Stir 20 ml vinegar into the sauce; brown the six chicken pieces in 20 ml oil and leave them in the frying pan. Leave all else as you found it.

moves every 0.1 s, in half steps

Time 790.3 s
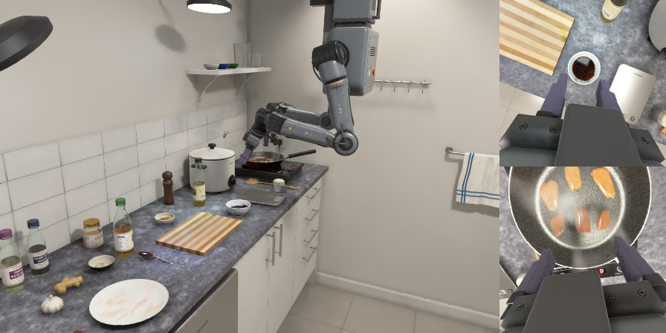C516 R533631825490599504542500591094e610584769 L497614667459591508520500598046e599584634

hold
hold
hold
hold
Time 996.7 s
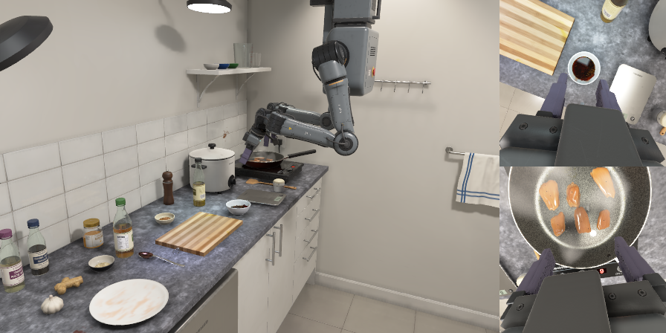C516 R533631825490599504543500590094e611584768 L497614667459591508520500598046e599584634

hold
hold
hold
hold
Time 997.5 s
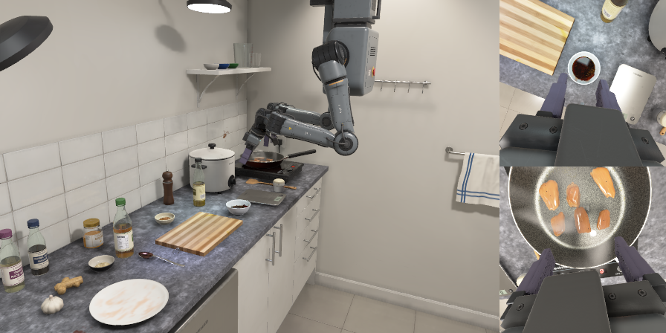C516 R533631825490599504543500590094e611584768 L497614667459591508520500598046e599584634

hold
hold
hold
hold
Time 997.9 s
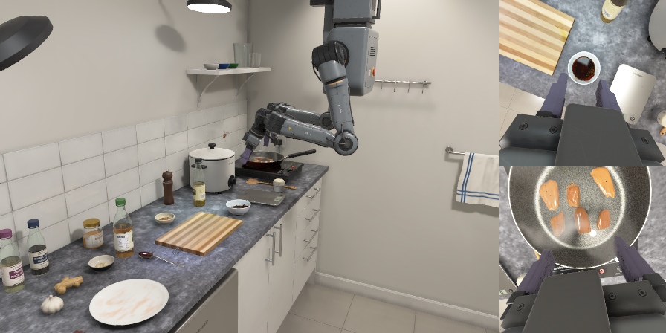C516 R533631825490599504543500590094e611584768 L497614667459591508520500598046e599584634

hold
hold
hold
hold
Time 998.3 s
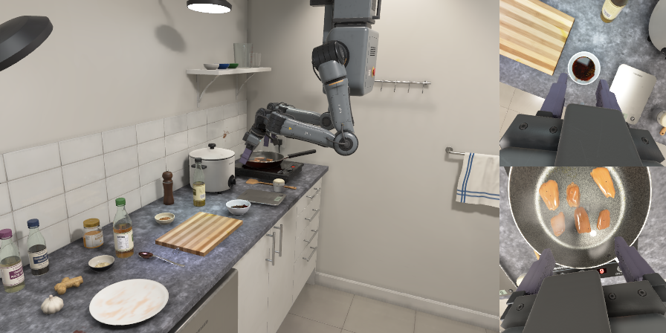C516 R533631825490599504543500590094e611584768 L497614667459591508520500598046e599584634

hold
hold
hold
hold
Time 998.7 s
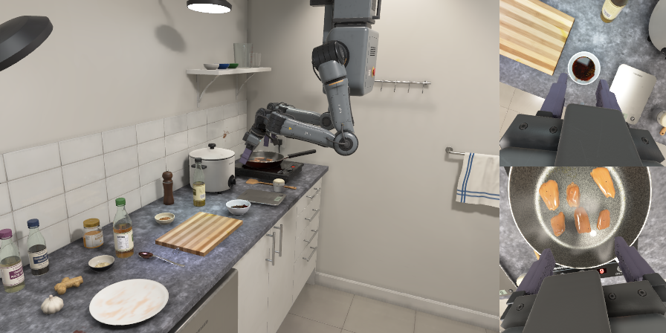C516 R533631825490599504543500590094e611584768 L497614667459591508520500598046e599584634

hold
hold
hold
hold
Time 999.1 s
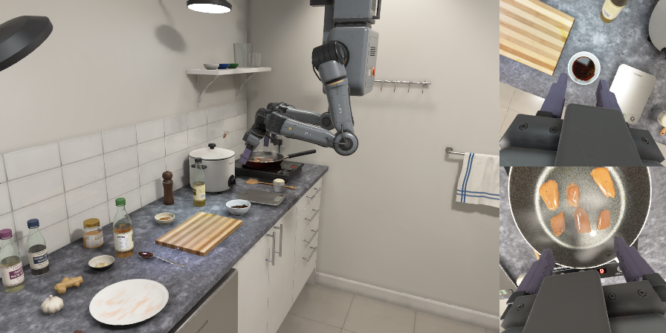C516 R533631825490599504543500590094e611584768 L497614667459591508520500598046e599584634

hold
hold
hold
hold
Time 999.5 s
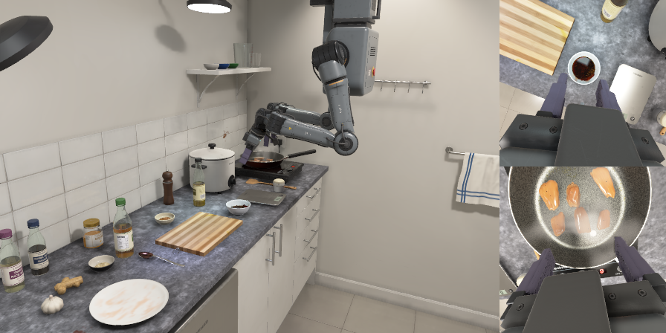C516 R533631825490599504543500590094e611584768 L497614667459591508520500598046e599584634

hold
hold
hold
hold
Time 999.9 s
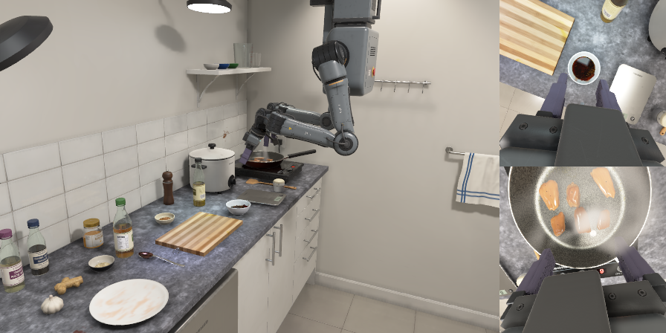C516 R533631825490599504543500590094e611584768 L497614667459591508520500598046e599584634

hold
hold
hold
hold
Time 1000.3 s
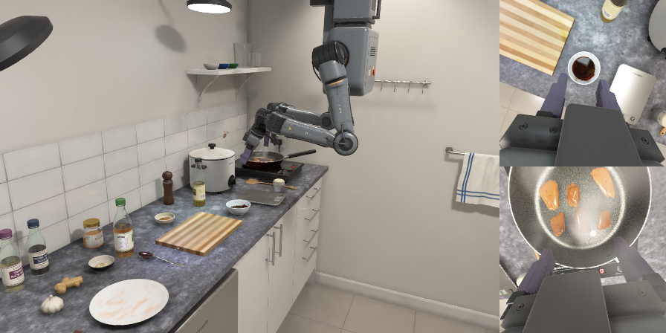C516 R533631825490599504543500590094e611584768 L497614667459591508520500598046e599584634

hold
hold
hold
hold
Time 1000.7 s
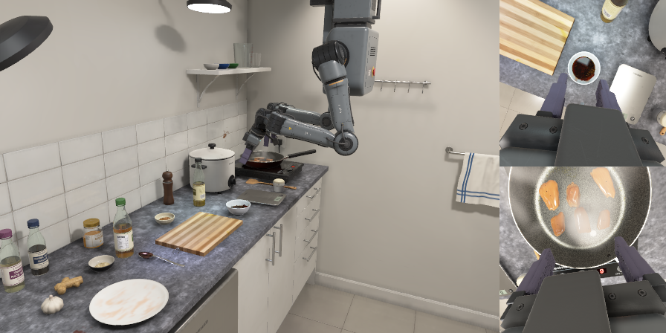C516 R533631825490599504543500590094e611584768 L497614667459591508520500598046e599584634

hold
hold
hold
hold
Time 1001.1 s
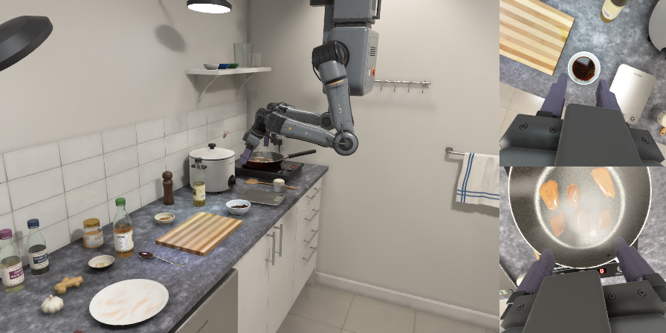C516 R533631825490599504543500590094e611584768 L497614667459591508520500598046e599584634

hold
hold
hold
hold
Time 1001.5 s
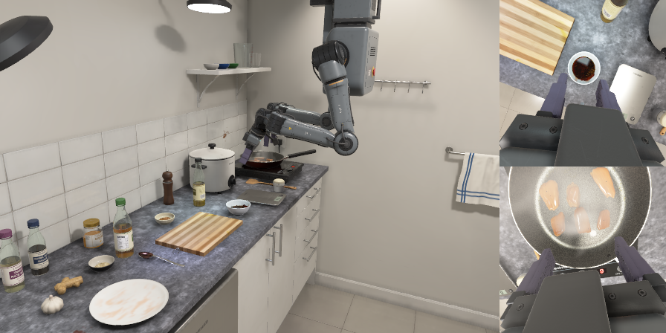C516 R533631825490599504543500590094e611584768 L497614667459591508520500598046e599584634

hold
hold
hold
hold
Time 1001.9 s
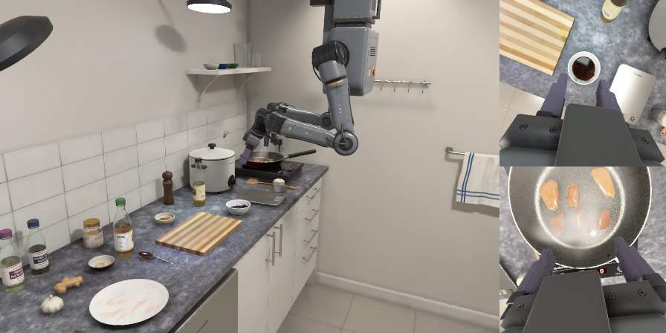C516 R533631825490599504543500590094e611584768 L497614667459591508520500598046e599584634

hold
hold
hold
hold
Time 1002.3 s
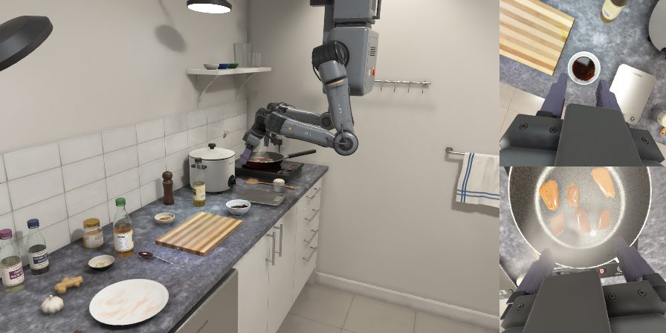C516 R533631825490599504543500590094e611584768 L497614667459591508520500598046e599584634

hold
hold
hold
hold
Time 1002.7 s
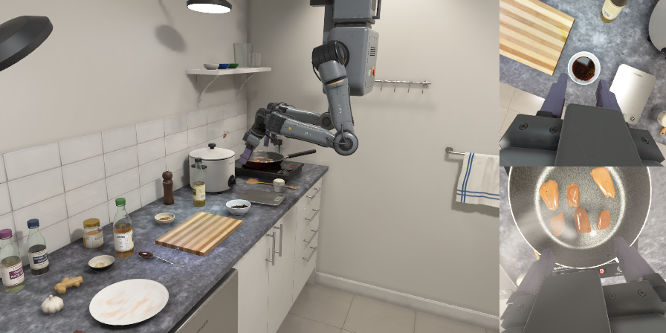C516 R533631825490599504543500590094e611584768 L497614667459591508520500598046e599584634

hold
hold
hold
hold
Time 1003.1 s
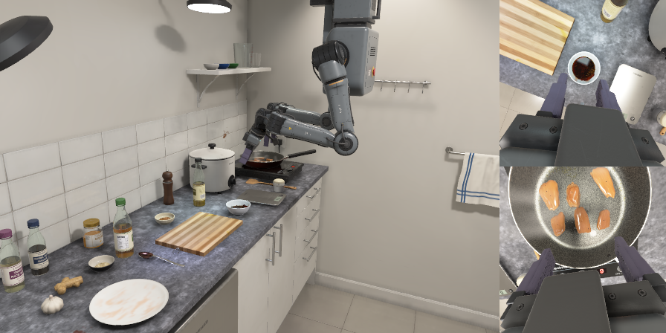C516 R533631825490599504543500590094e611584768 L497614667459591508520500598046e599584634

hold
hold
hold
hold
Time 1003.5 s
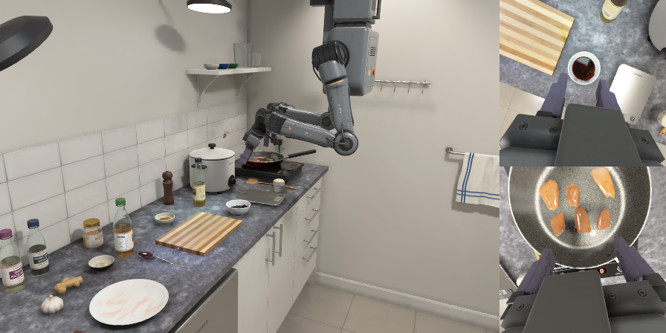C516 R533631825490599504543500590094e611584768 L497614667459591508520500598046e599584634

hold
hold
hold
hold
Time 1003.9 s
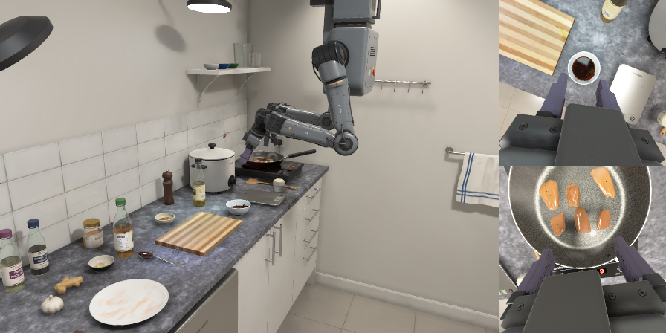C516 R533631825490599504543500590094e611584768 L497614667459591508520500598046e599584634

hold
hold
hold
hold
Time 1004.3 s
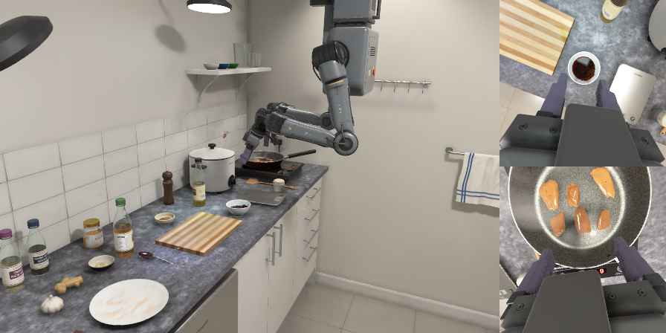C516 R533631825490599504543500590094e611584768 L497614667459591508520500598046e599584634

hold
hold
hold
hold
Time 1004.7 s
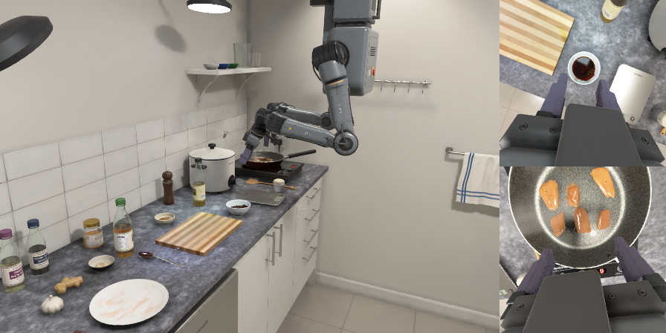C516 R533631825490599504543500590094e611584768 L497614667459591508520500598046e599584634

hold
hold
hold
hold
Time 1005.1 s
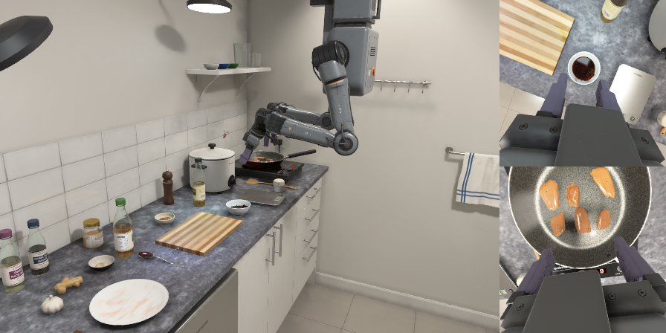C516 R533631825490599504543500590094e611584768 L497614667459591508520500598046e599584634

hold
hold
hold
hold
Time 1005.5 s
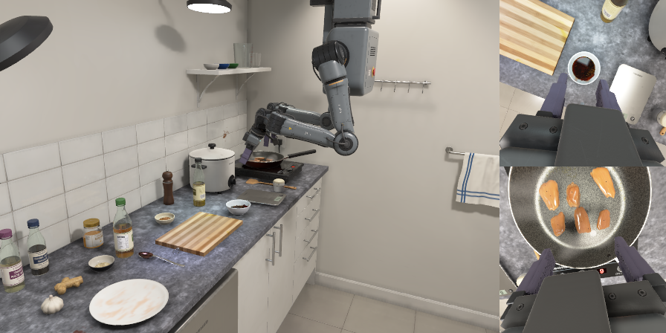C516 R533631825490599504543500590094e611584768 L497614667459591508520500598046e599584634

hold
hold
hold
hold
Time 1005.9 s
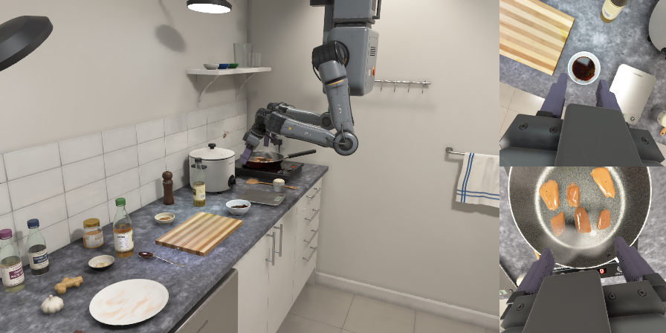C516 R533631825490599504543500590094e611584768 L497614667459591508520500598046e599584634

hold
hold
hold
hold
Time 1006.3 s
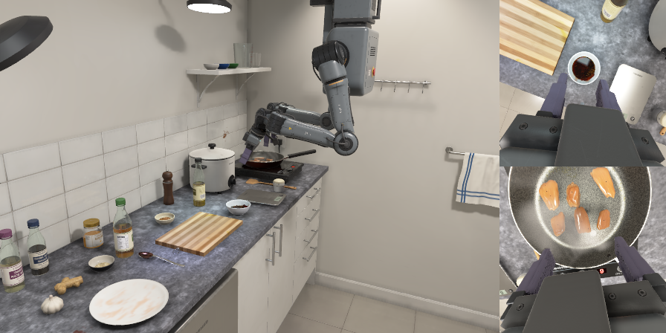C516 R533631825490599504543500590094e611584768 L497614667459591508520500598046e599584634

hold
hold
hold
hold
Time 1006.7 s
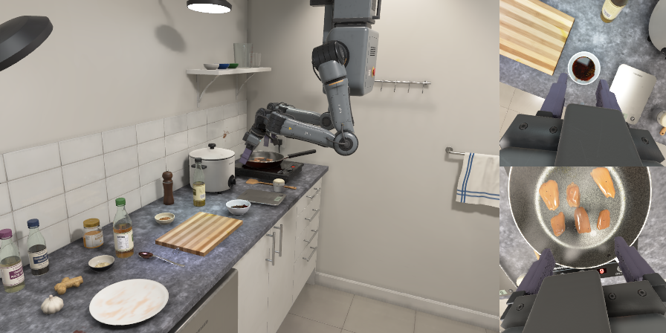C516 R533631825490599504543500590094e611584768 L497614667459591508520500598046e599584634

hold
hold
hold
hold
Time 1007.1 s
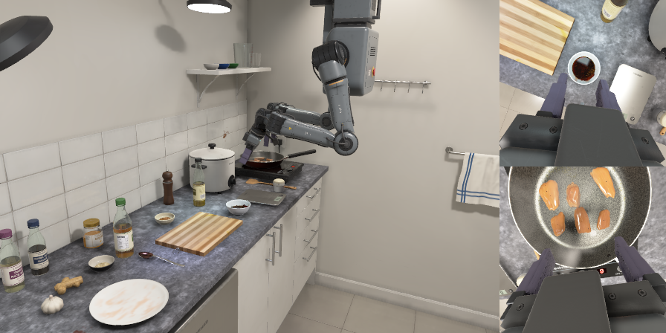C516 R533631825490599504543500590094e611584768 L497614667459591508520500598046e599584634

hold
hold
hold
hold
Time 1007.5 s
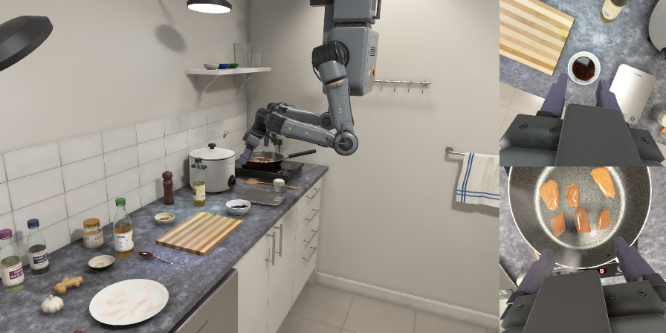C516 R533631825490599504543500590094e611584768 L497614667459591508520500598046e599584634

hold
hold
hold
hold
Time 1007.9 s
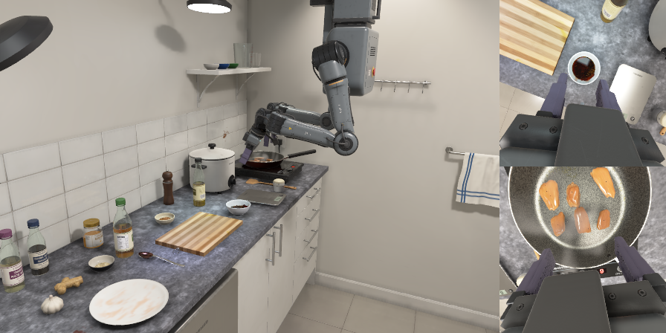C516 R533631825490599504543500590094e611584768 L497614667459591508520500598046e599584634

hold
hold
hold
hold
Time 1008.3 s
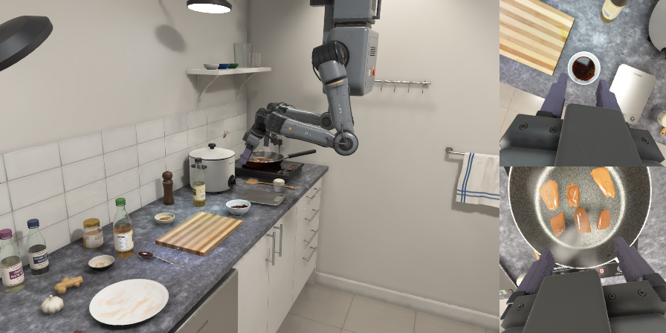C516 R533631825490599504543500590094e611584768 L497614667459591508520500598046e599584634

hold
hold
hold
hold
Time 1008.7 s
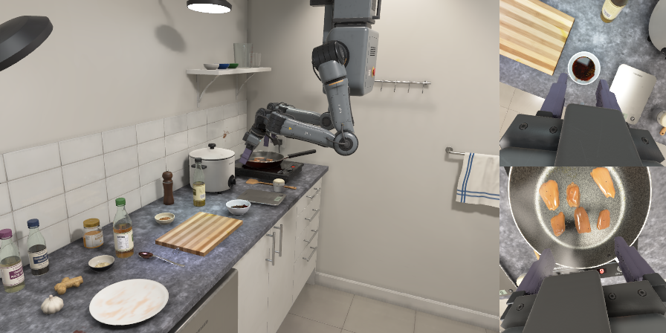C516 R533631825490599504543500590094e611584768 L497614667459591508520500598046e599584634

hold
hold
hold
hold
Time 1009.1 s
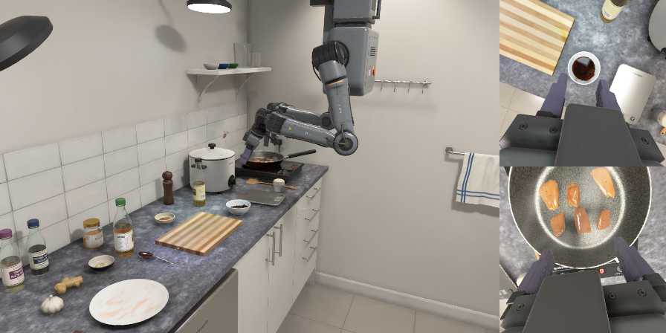C516 R533631825490599504543500590094e611584768 L497614667459591508520500598046e599584634

hold
hold
hold
hold
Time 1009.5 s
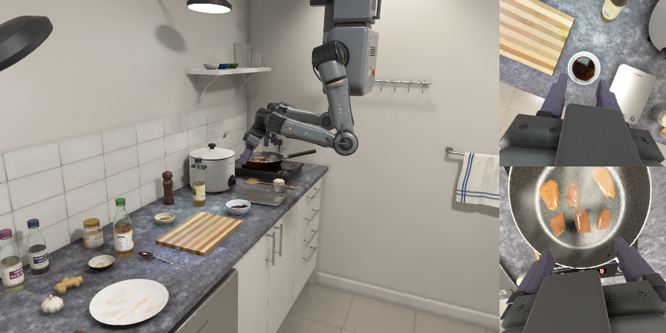C516 R533631825490599504543500590094e611584768 L497614667459591508520500598046e599584634

hold
hold
hold
hold
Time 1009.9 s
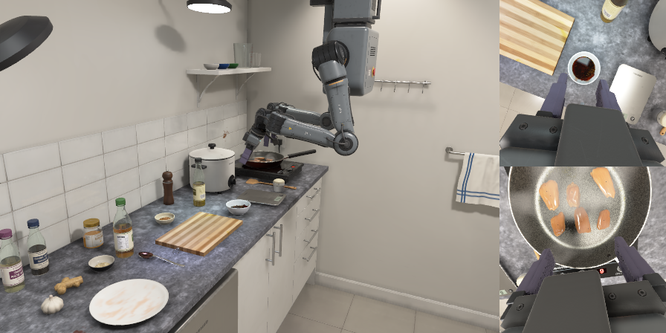C516 R533631825490599504543500590094e611584768 L497614667459591508520500598046e599584634

hold
hold
hold
hold
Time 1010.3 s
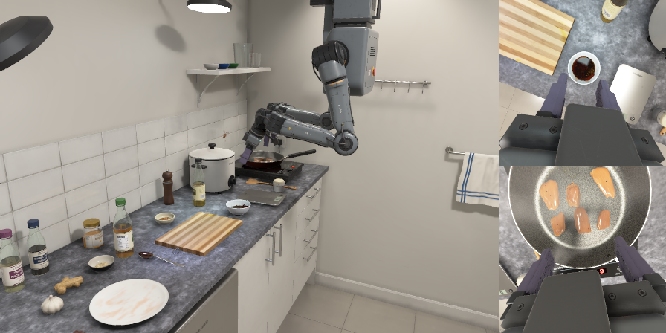C516 R533631825490599504543500590094e611584768 L497614667459591508520500598046e599584634

hold
hold
hold
hold
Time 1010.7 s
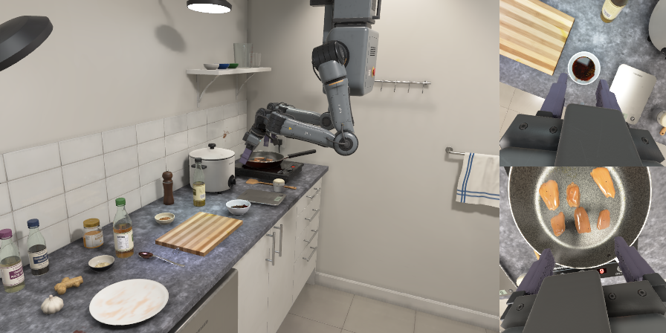C516 R533631825490599504543500590094e611584768 L497614667459591508520500598046e599584634

hold
hold
hold
hold
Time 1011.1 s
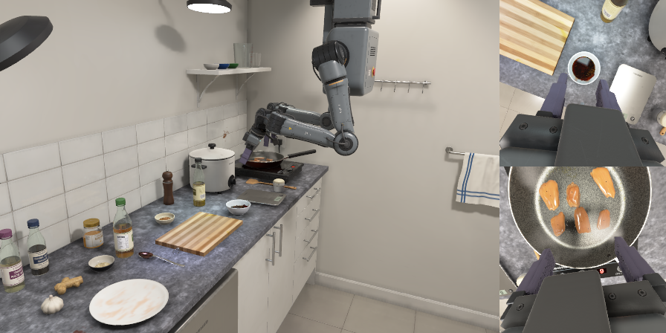C516 R533631825490599504543500590094e611584768 L497614667459591508520500598046e599584634

hold
hold
hold
hold
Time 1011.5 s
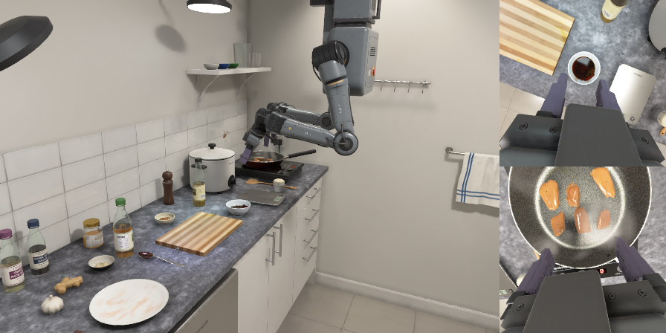C516 R533631825490599504543500590094e611584768 L497614667459591508520500598046e599584634

hold
hold
hold
hold
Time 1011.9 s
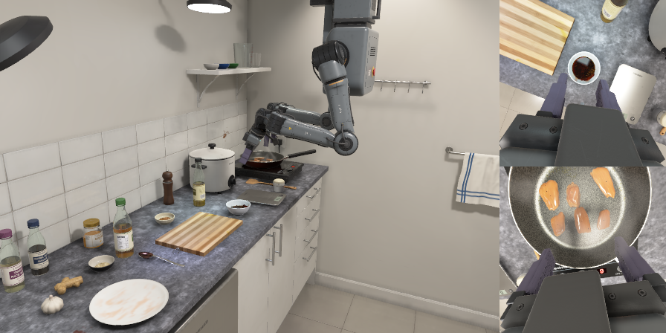C516 R533631825490599504543500590094e611584768 L497614667459591508520500598046e599584634

hold
hold
hold
hold
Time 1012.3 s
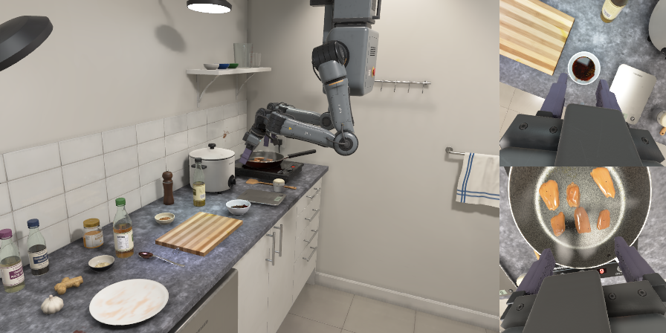C516 R533631825490599504543500590094e611584768 L497614667459591508520500598046e599584634

hold
hold
hold
hold
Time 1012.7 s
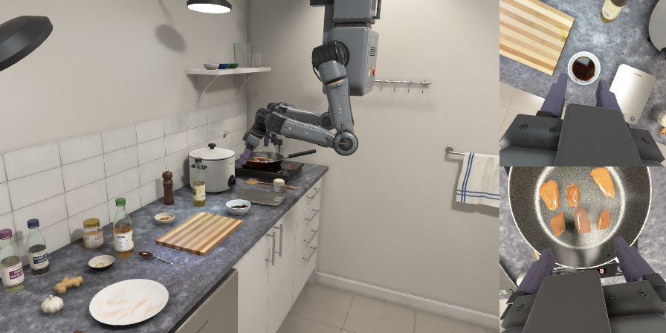C516 R533631825490599504543500590094e611584768 L497614667459591508520500598046e599584634

hold
hold
hold
hold
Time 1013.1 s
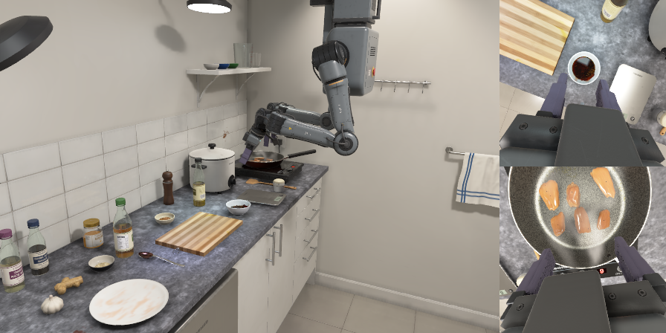C516 R533631825490599504543500590094e611584768 L497614667459591508520500598046e599584634

hold
hold
hold
hold
